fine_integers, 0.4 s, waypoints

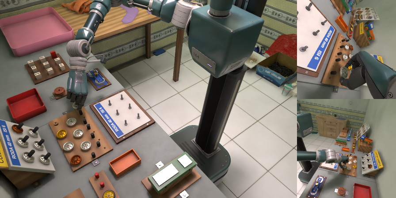R 579 -179 77, 38 -6 -92, 20 98 2, 21, tips 15 21 124, 15 68 125, 6 44 65, -10 41 57, -21 41 52. Base. Camera 680 524 765, -37 -59 -71, -84 54 0
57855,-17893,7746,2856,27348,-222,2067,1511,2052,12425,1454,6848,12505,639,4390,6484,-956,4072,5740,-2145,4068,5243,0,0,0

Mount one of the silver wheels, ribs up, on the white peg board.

48381,-17138,7852,1118,27521,106,597,1615,3868,12028,1732,5187,12018,640,4490,6243,-1008,4132,5661,-2122,4093,5184,30,-89,0
